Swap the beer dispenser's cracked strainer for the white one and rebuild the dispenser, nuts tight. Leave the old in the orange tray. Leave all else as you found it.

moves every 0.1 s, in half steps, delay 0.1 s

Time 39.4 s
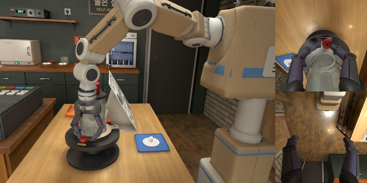C516 R647501533500600500401500487126t500426646i500574647e687434495 L459585398499600503400498507039t500535648i500480646e499477383

L498498465t500484497
L450496498t500482497
L431496527502498499500t500489497
L459498536504498499500t500499500
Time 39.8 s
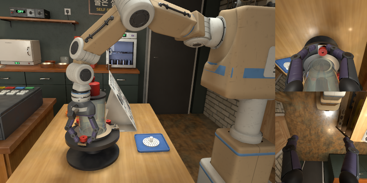C516 R647501532500600500401500487126t500426646i500574647e687434494 L453585394500600501400500506027t500520645i500477647e497478385

L484498536513500501500t500504501
L488498542524500503500t500506502i500509499
L512500524518500502500i500514498
L560498495500500500500i500515497
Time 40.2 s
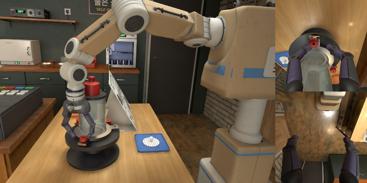C516 R647501533500600500401500487126t500426646i500574647e686434495 L449585402500599511400500506038t500523646i500469648e494481389

L572496474486500500500i500510498e532478463
L543494467482498503500i500501500e514488485
L520496459486498500500t500496499i500497501e503494498
L519498450492498499500t500489498e507496493
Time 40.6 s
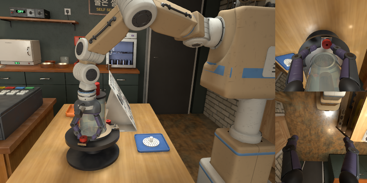C516 R647501533500600500401500487126t500426646i500574647e687434494 L458585398499600503400498506038t500535648i500480646e499478383

L498498465t500484497e493504507
L450498498t500483496e463524541
L431496527502500499500t500489497i500499500
L458498537504500499500t500499500
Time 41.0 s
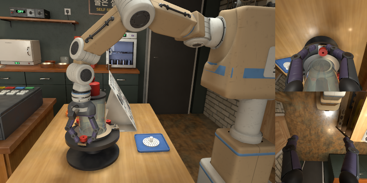C516 R648501532500600500401500487126t500426646i500574647e687434494 L453585394500600501400499505026t500520645i500477647e497478385

L485498538513500501500t500504502
L488498542523500501500t500506502i500509499
L512498524518500502500i500514498
L559498493500500503500i500515497
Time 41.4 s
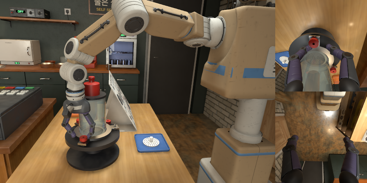C516 R647501533500600500401500487126t500426646i500574647e686434495 L449585402501599511400500506038t500523646i500469648e494481389

L574496473487500502500
L545494466483500500500i500501500
L520496459484498499500i500497501
L519498450t500488498
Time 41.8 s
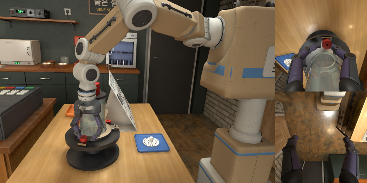C516 R647501533500600500401500487126t500426646i500574647e687434494 L458585398499600503400499506039t500535648i500480646e499478383

L522498458t500484497
Lt500483496
Lt500492498i500499500
L500498500t500501500
